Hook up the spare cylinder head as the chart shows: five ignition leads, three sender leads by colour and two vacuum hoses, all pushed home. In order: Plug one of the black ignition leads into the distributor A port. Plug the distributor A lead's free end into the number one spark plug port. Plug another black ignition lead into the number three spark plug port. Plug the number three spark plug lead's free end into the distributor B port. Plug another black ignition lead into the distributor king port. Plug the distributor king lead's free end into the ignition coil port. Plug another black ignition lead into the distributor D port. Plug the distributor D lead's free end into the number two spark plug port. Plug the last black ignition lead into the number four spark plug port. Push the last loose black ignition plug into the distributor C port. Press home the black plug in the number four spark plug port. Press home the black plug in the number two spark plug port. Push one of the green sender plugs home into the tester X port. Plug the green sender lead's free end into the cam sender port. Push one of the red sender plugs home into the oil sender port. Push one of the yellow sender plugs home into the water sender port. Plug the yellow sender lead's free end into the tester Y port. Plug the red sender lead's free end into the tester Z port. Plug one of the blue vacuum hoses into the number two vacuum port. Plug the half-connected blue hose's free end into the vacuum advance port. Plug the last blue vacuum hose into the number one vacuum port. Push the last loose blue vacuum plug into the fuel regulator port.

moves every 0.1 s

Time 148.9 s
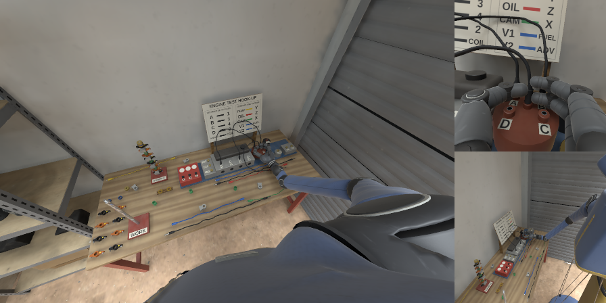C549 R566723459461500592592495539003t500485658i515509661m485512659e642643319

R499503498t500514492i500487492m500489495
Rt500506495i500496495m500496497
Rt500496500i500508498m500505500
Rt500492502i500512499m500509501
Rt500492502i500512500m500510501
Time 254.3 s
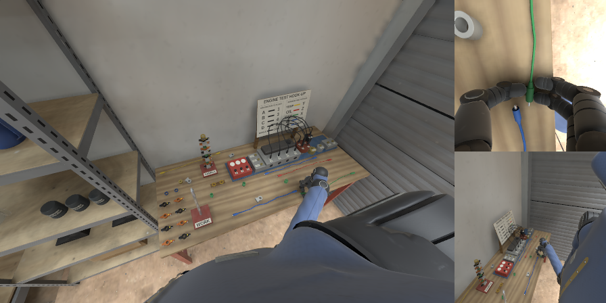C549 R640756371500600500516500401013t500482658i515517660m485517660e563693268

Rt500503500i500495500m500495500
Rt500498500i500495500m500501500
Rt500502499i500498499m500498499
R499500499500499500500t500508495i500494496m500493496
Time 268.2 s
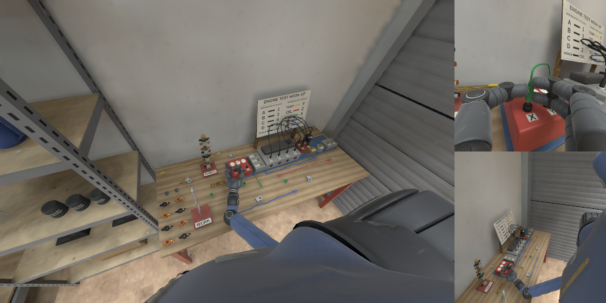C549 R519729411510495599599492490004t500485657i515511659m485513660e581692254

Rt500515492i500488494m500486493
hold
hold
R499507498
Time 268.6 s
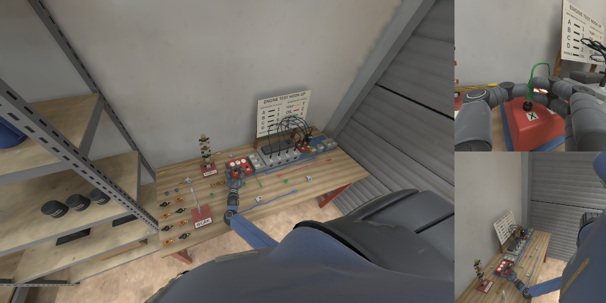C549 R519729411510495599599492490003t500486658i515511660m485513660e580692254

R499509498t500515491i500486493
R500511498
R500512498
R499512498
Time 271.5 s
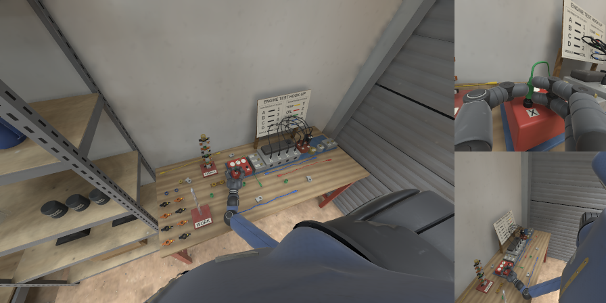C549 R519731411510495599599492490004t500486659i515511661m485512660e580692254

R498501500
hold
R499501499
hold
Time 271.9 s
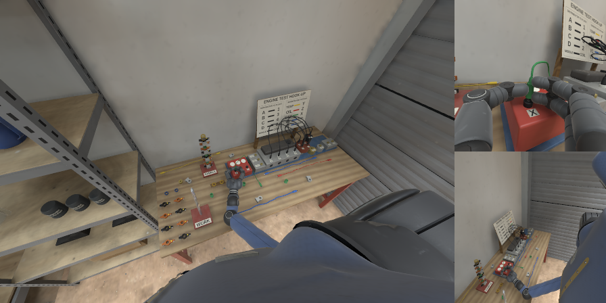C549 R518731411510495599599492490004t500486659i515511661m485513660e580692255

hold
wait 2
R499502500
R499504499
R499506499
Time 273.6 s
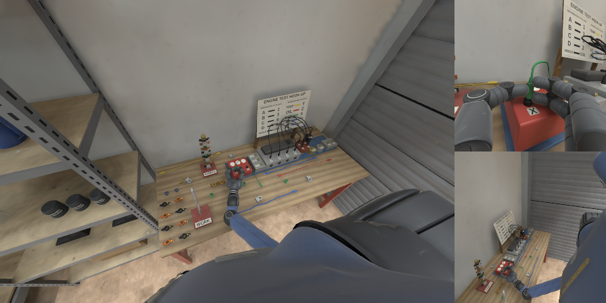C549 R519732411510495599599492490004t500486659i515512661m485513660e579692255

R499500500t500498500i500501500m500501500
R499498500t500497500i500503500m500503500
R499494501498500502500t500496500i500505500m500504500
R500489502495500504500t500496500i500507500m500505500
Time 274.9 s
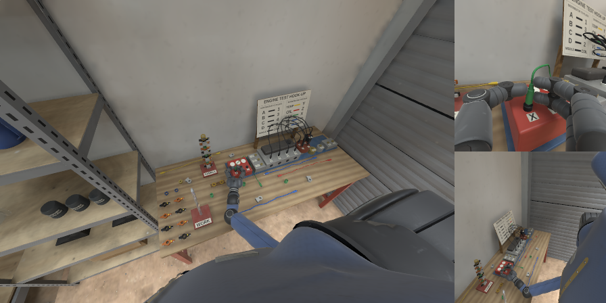C549 R519729411510500600599495490008t500484660i515513661m485516661e581692253

Ri500494499
Rt500504498i500497498m500497499
Rt500510495i500494496m500492497
Rt500516491i500490493m500488494
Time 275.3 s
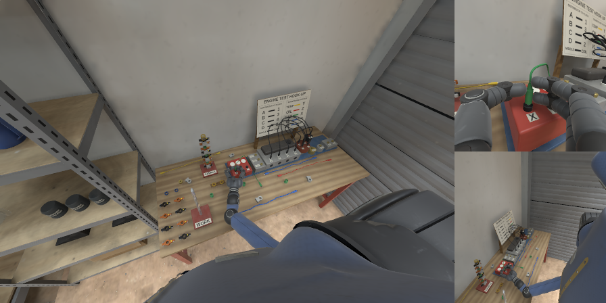C549 R519729411510500600599495490006t500483659i515510660m485514659e581692253

Rt500517490i500488492m500487494
hold
Ri500488493
Ri500487493
hold
R499500499
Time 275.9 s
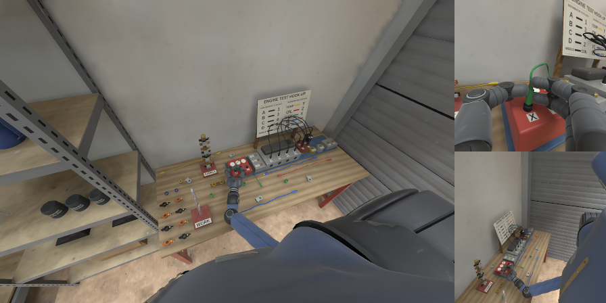C549 R519729411510500600599495490004t500486658i515510660m485514659e581692253

hold
hold
R500502499
R500503499
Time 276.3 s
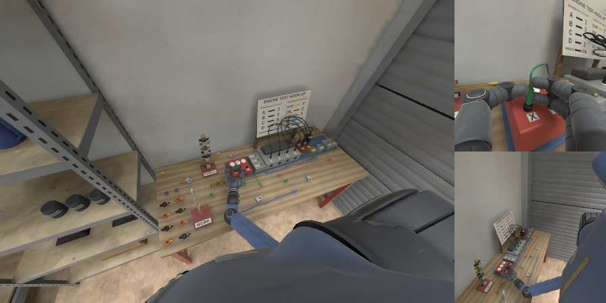C549 R519729412510500600599495490004t500485658i515510660m485514659e581692253

R499506498
R499508498e500500503
R500510499
R500509499
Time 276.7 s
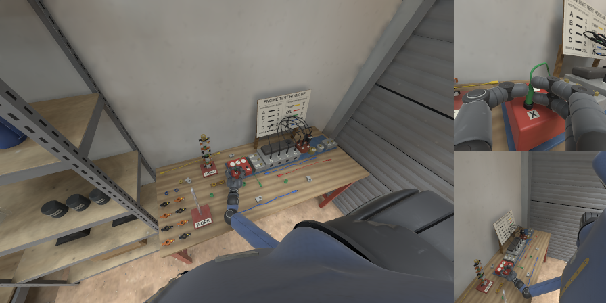C549 R519731412510499600599495490004t500486658i515510660m485514660e581692254

R500509499
R500509499
R500507499
R500505499
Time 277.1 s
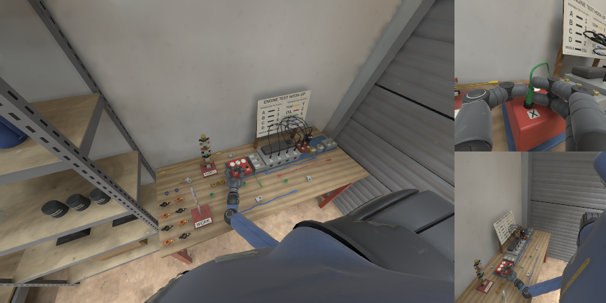C549 R519731412510500600599495490004t500486658i515510660m485514660e581692255

hold
R500505499
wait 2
Rt500513492i500489493m500489494
R500504499t500505496i500498496m500496497
Rt500495500i500508499m500505499
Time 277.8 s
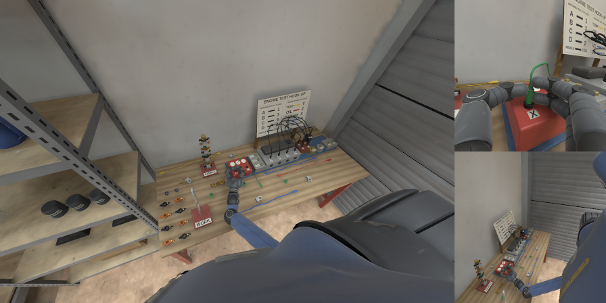C549 R519731412510500600599495490005t500485658i515511660m485514660e581692254

Rt500491501i500511500m500508500
Rt500491502i500511501m500508501
Rt500493501i500507501m500505501
Rt500498500i500502500
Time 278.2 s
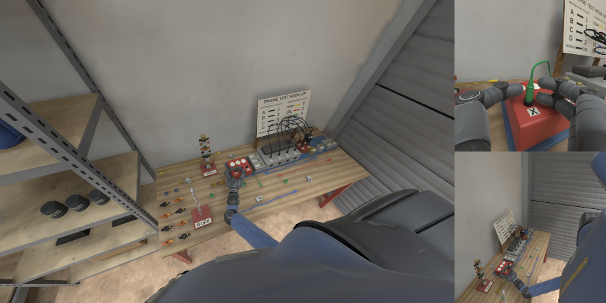C549 R519732411510500600599495490023t500476659i515522660m485522660e581692253

R499498498
R499498498t500501500
hold
R500497499
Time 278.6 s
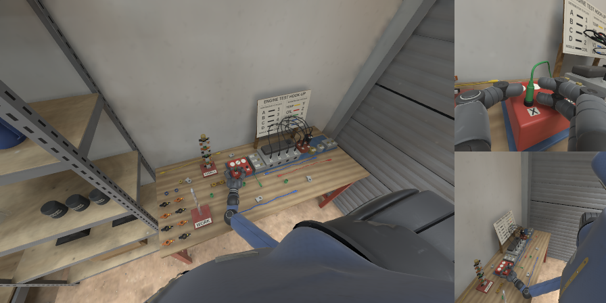C549 R519732411510500600599495490023t500476659i515522660m485522660e581692253

R500497499
R500497499
R499497498
R499496496
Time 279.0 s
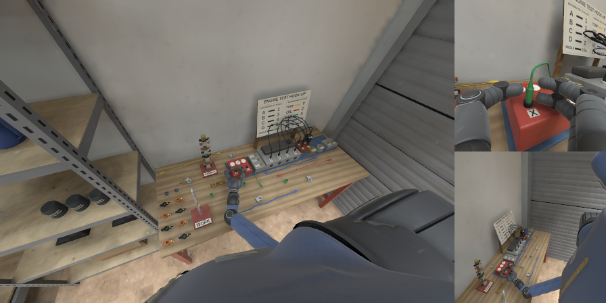C549 R519731411510500600599495490023t500477659i515522660m485522660e581692253

R499496492
R498493483
R497487472
R496482467496500501500e514497476
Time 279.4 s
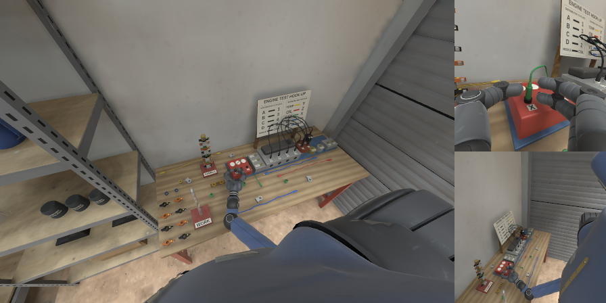C549 R518727403510501600599495490023t500477659i515522660m485522660e583691247

R496479470488500504500e517495475
R498482480479501506500e513496480
R501489491473501506500e506497489
R504496497470501505500e501500500
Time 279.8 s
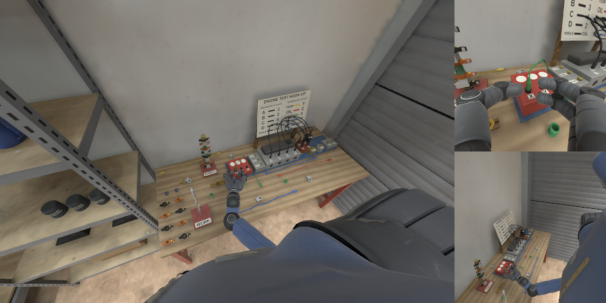C549 R518723396510533594600499490023t500477659i515522660m485522660e588690240

R506497500469500504500
R508498500468500503500
R509499499467500503500e484505527
R509499499469500503500e484505537
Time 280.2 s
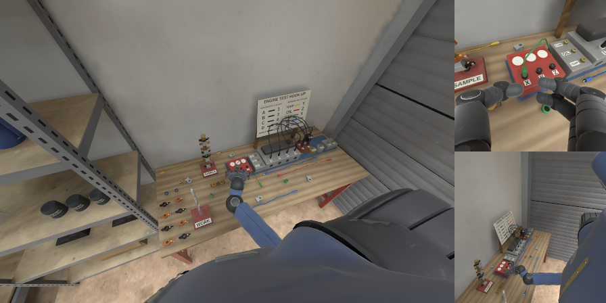C549 R521724395507567574600499490023t500477659i515522660m485522660e584691245

R509499500472501503500e482504543
R509500500474501502500
R508501500475500502500
R510502501475500502500e537484574
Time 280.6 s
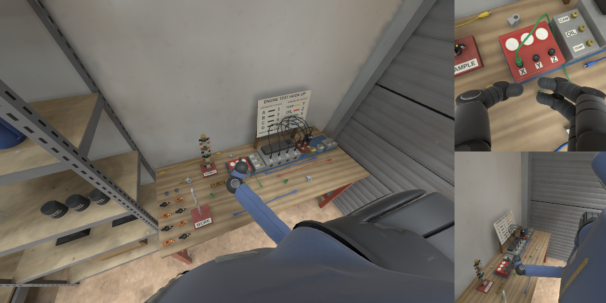C549 R525725394504589545600500491023t500477659i515522660m485522660e584690267

R513503501475500502500e530484561
R521504500473499501500
R527506498471496502500
R540510494478487501500
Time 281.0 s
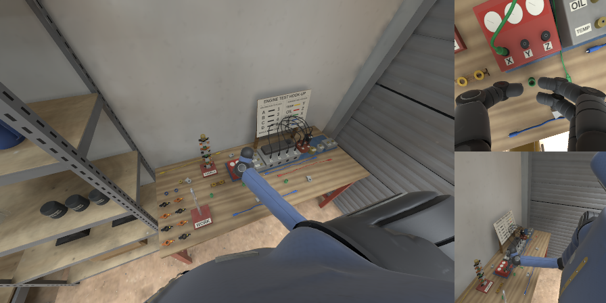C549 R534728392501600506600499496023t500477659i515522660m485522660e592685286

R553515489489477500500
R561520485496473500500
R562522485499474499500
R549520488500482499500e493506471
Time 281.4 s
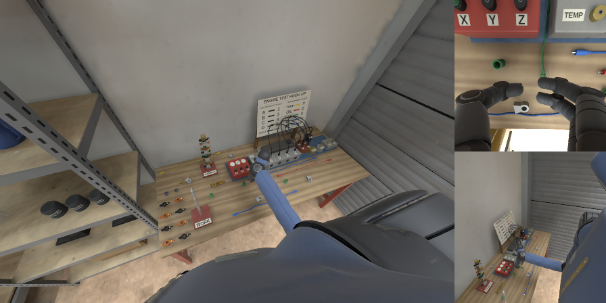C549 R558736387499600499595502532023t500477659i515522660m485522660e589688272

R532515493501492498500e496503484
R516508497
hold
R501499499
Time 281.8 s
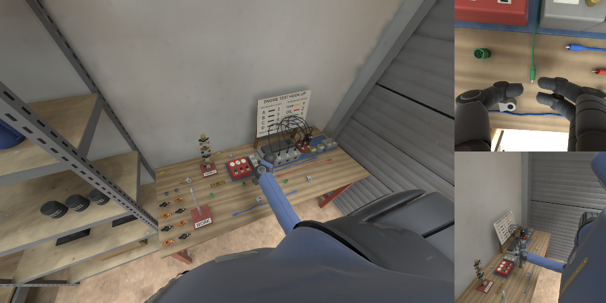C549 R564739386500600500593500536022t500477659i515522660m485522660e588689267

hold
hold
hold
R499508503
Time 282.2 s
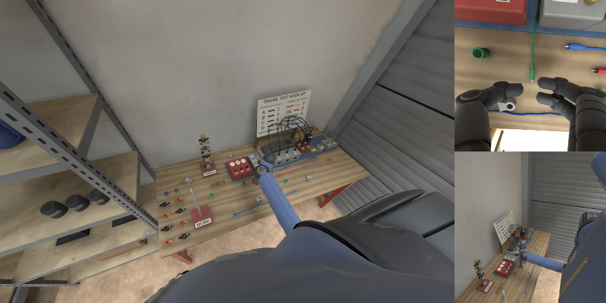C549 R565740386500600500594500535022t500477659i515522660m485522660e589689268

R499519507
R499527509
R499528508
R499524504
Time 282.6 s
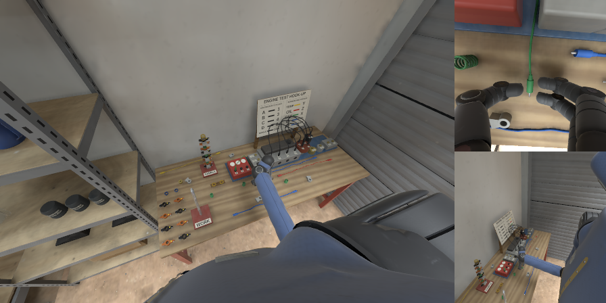C549 R564751389500600500594501535022t500477659i515522660m485522660e577691269

R499518501
R500511499
R500506499
R500502499
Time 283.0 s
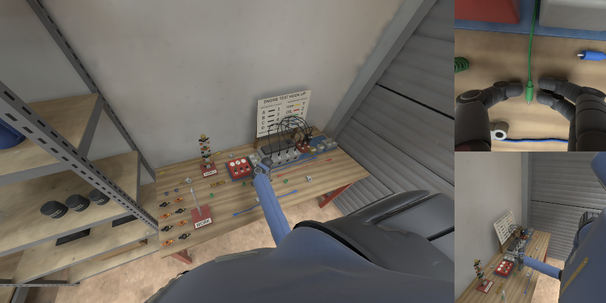C549 R565756390500600500594500535022t500477658i515522660m485522660e571692268

hold
Rm500500501
Ri500500501
Rt500503501i500496501m500496501
Rt500504501
R499500498t500504500i500495500m500495500
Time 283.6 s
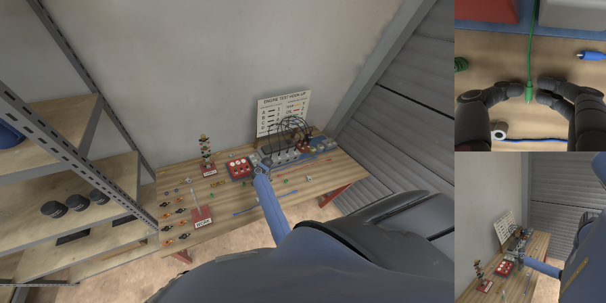C549 R565756390500600500594500535018t500479658i515519660m485519660e571692268

Rt500504500i500495500m500495500
R499500498500499500500t500503500i500495500m500495500
Rt500503500i500495500m500495500
R499500499500500500500t500503500i500495500m500495500
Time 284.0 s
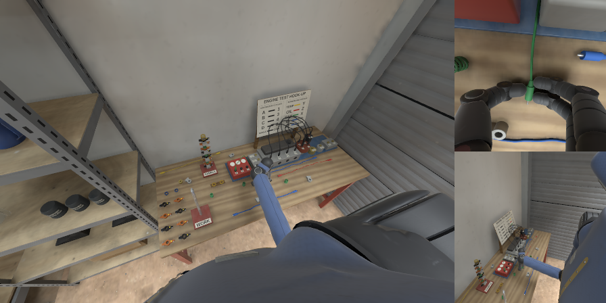C549 R565756390500600500593500536009t500482658i515514660m485515660e571692268

Rt500498500i500495500m500501500
Rt500502499i500498499m500498499
Rt500508495i500494496m500494496
R499499498t500514492i500491494m500489494
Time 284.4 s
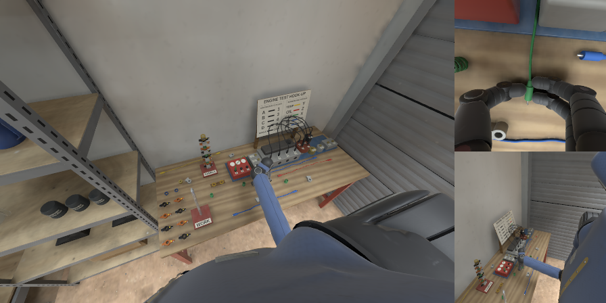C549 R565756390500600500593500536007t500483658i515512660m485513659e570692268

R499494498t500516491i500488493m500487493
R499485499m500487494
R499470500i500488494
R499458502503502500500
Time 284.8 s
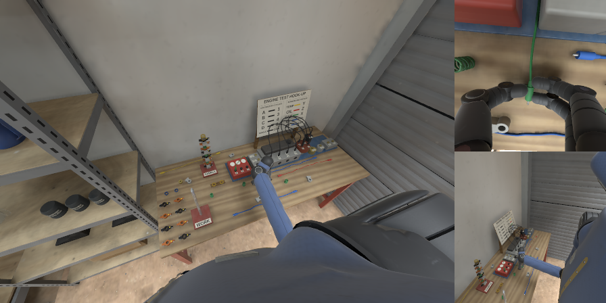C549 R565750390501600500593499536005t500485657i515511659m485513659e577691269

R494452508510506500500
R488452515517510500500
R484454519522513500500
R483457521524515500500
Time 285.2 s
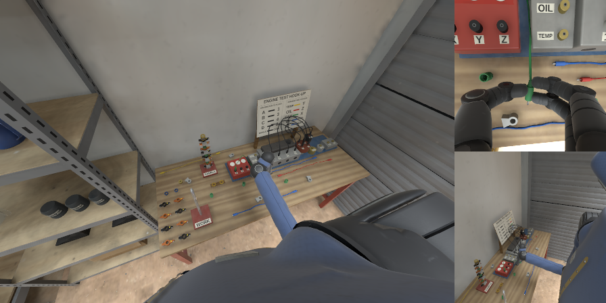C549 R560731396502598522597493523004t500485657i515511659m485513660e581691266

R483458522525515500500
R483458522526515500500e430508472
R483459522526516499500e425505469
R484458522527516499500e430501472
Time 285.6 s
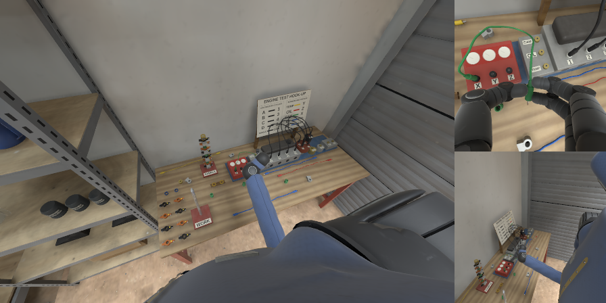C549 R555714407510585552599490498004t500485657i515511659m485513660e560694257

R482457523527516499500e445499477
R482458524527516499500e471498486
R482458525528516499500e481498493
R485465526528516498500e482499498
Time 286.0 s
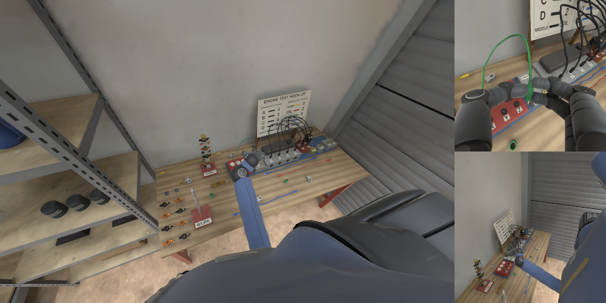C549 R549699417523565573597494476004t500485657i515511659m485513660e544693253

R495491527526515495500e492500501
R505519528524514492500e496499503
R512536528524513490500e498499508
R513541528524512488500
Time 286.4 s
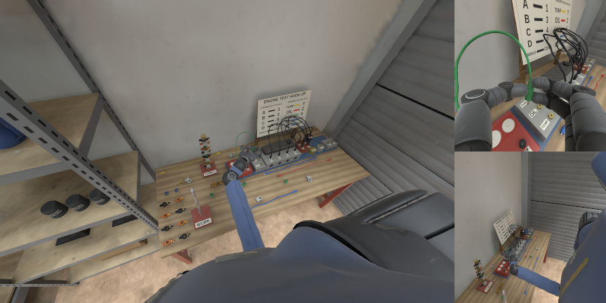C549 R550700430546530584588499452004t500485657i515511659m485513660e539693255

R515543528521510487500
R516543528516507488500
R517537527509504492500
R517528525501502496500
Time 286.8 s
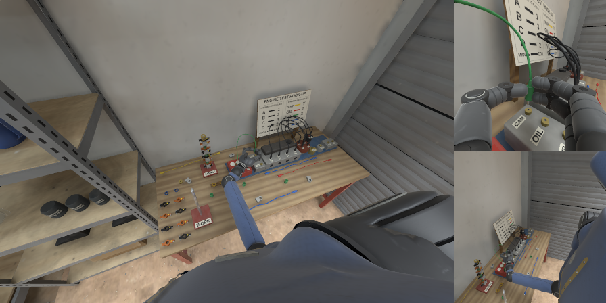C549 R557717442558503582582498443004t500485657i515511659m485513660e538691269

R515517519496501499500
R510509512
R505504505
hold
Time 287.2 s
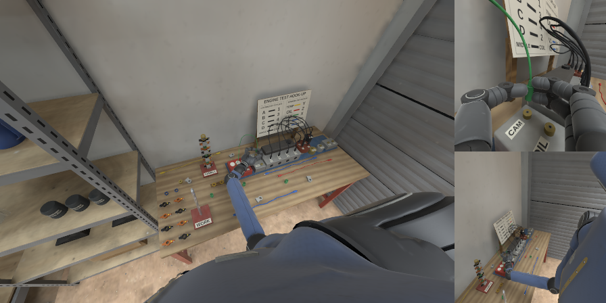C549 R562723448558505581581495442004t500485657i515511659m485513660e539690276

R499499500499499500500
hold
R500498499499500501500
hold
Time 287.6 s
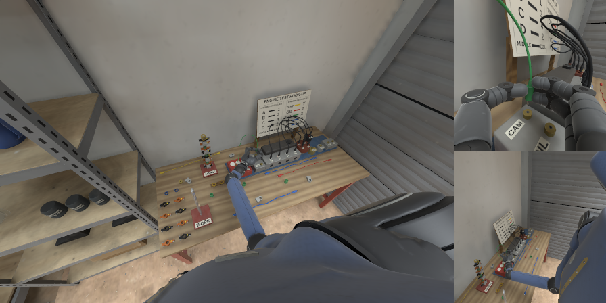C549 R562723449558506581582495442004t500485657i515511659m485513660e539691276

R499498499500500500500
hold
R499502498501500499500
R499508497502500499500
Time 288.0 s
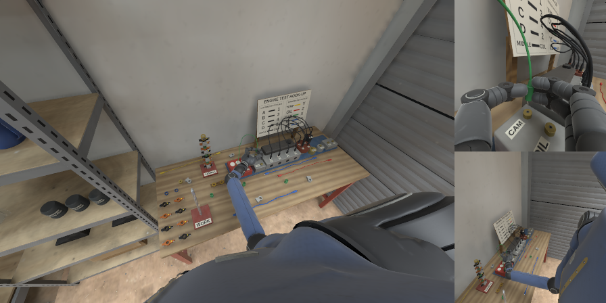C549 R562724449558505581581495442004t500485657i515511659m485513660e539690277

R499510497
R500506498
R500502500
R501502501e503499507
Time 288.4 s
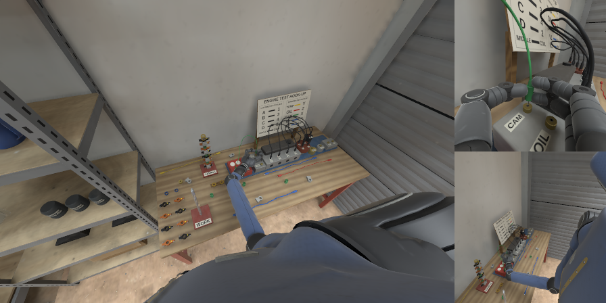C549 R562727448558504581581495442004t500485657i515511659m485513660e538690277

R501503500e503499507
R500503499e501499505
Re499500504
hold
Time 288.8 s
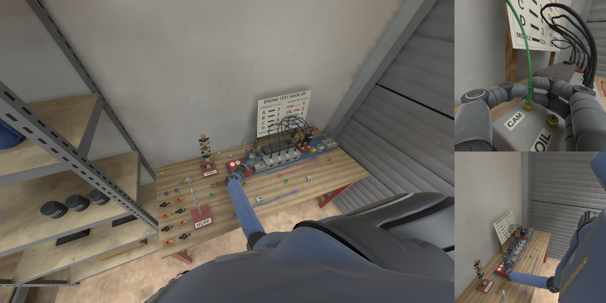C549 R562729449558504581581495442004t500485657i515511659m485513660e539690278

hold
hold
hold
hold
R499503499
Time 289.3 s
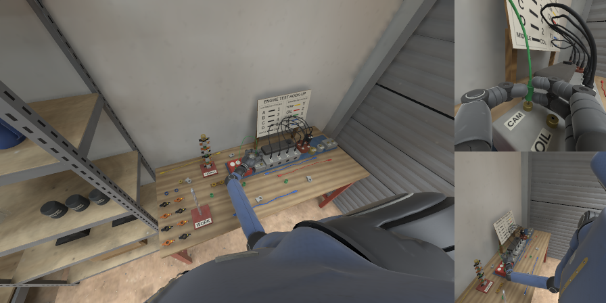C549 R562729449558504581581495442004t500485657i515511659m485513660e539690278

R499506498
R499507498
R499506498
R499507498
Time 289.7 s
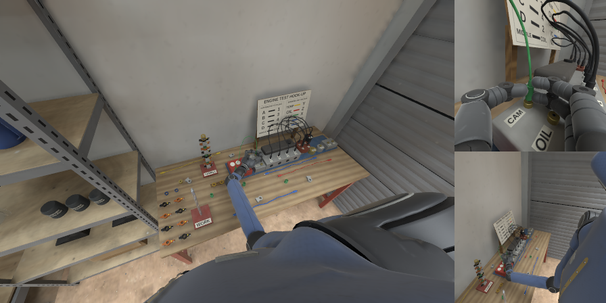C549 R562731449558505581581495442004t500485657i515511659m485513660e539690279

R499508497
hold
hold
R499504498
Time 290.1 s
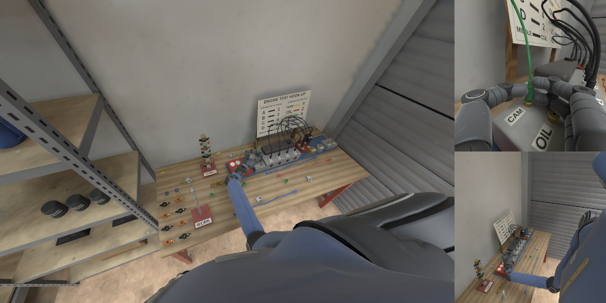C549 R562732450558507581582495442004t500485657i515511659m485513660e539690280

R499501498
hold
hold
hold
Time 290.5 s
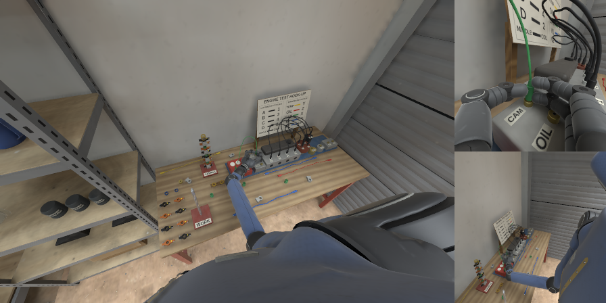C549 R562732449558507581582495442004t500485657i515511659m485513660e539690279

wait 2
R499500498t500513492i500489494
Rt500507496i500496497m500494496
Rt500499500i500504500m500502499
R499499498t500495501i500507501m500505500
Rt500495501i500507501m500505500
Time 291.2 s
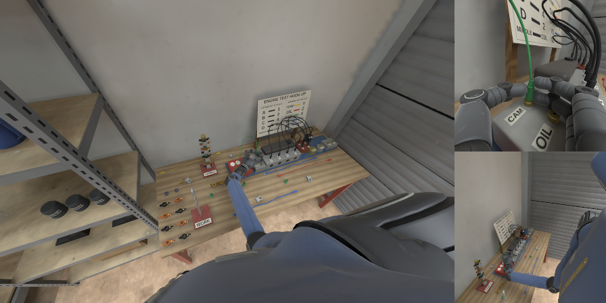C549 R562732449558507581582495442011t500482658i515516660m485516660e539690279

Rt500495501m500505500
Rt500498501m500502500
hold
Rt500501500i500499500
Ri500499500
R500498499501500499500
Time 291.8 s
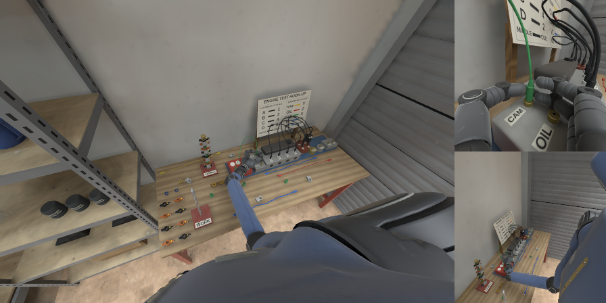C549 R562731449558507581582495442016t500480659i515518660m485519660e539690279

R500497499498500500500
R500494500494500502500
R500492500491500504500
R500492500492500504500
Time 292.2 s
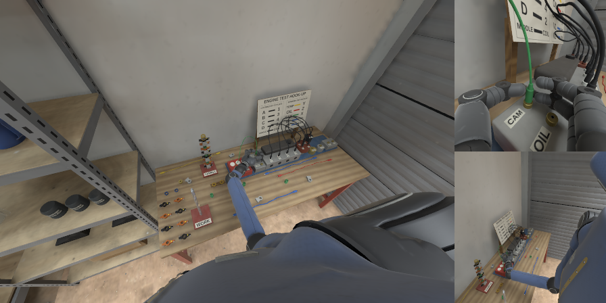C549 R563730449557517580582493443016t500480658i515518660m485519660e539690277

hold
hold
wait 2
R499498499
Rt500503500i500496500m500497500
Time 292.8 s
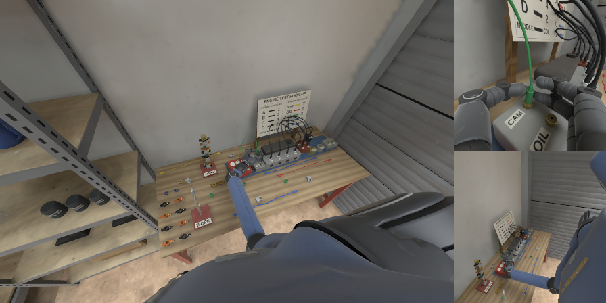C549 R562730449557519580582492443016t500480658i515518660m485519660e538690277

Rt500505500i500495500m500495500
R500498499499500500500i500495500
Rt500504500i500495500m500495500
R500499499t500498500i500495500m500501500
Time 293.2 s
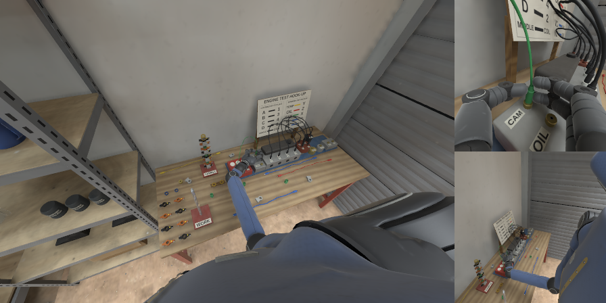C549 R563730449557520580582492443007t500484659i515513661m485515661e538690277

Ri500494500m500501500
Rt500500499i500499499m500499499
Rt500507497i500496497m500494498
Rt500512494i500493495m500490496
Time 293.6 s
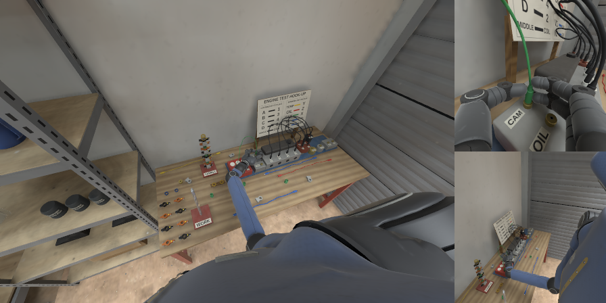C549 R563730449557520580582492443006t500484658i515511660m485514660e538690277

Rt500512494i500492495m500490496
Rt500512493i500491495m500490495
Rt500513492i500490494m500489494
Rt500514492i500488494m500488494
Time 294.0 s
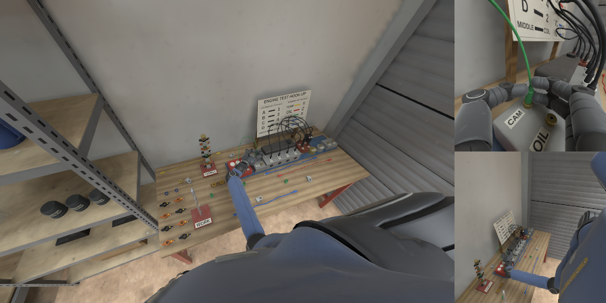C549 R563730449557520580582492443004t500485658i515510659m485513660e538690277

Rt500515491i500488493m500487493
R500499499
Ri500488493
hold
R500500499
hold
R500501499
R500503499
R500505499
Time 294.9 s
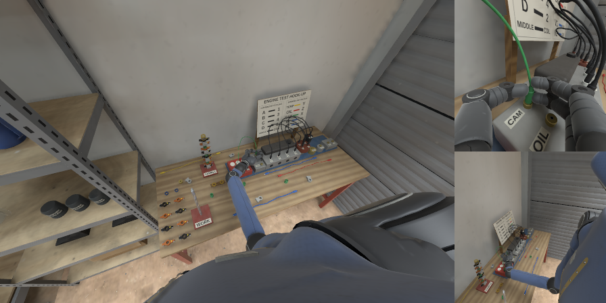C549 R563730450557520580582492443003t500486658i515510659m485513659e538690278

R500506499
R500507499
R500508499
R500509499
